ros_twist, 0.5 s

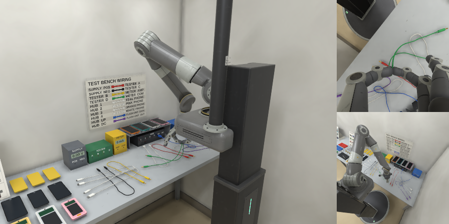R 354 -93 118, 5 5 -100, 76 65 7, 0, tips 0 -12 158, 30 94 176, 0 7 161, -30 100 175. Base. Camera -559 854 721, 71 -64 -30, -67 -74 1

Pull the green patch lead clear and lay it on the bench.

twist: {linear: {x: -0.046, y: -0.036, z: -0.151}, angular: {x: 0.00, y: 0.00, z: 0.00}}
gripper: {position: 0.000}
thumb: {thumb_x: 0.000, thumb_y: 0.000, thumb_z: 0.000}
index: {index_x: 0.000, index_y: 0.000, index_z: 0.000}
middle: {middle_x: 0.000, middle_y: 0.000, middle_z: 0.000}
ring: {ring_x: 0.000, ring_y: 0.000, ring_z: 0.000}
cmd_vel: {linear: {x: 0.000, y: 0.000}, angular: {z: 0.000}}
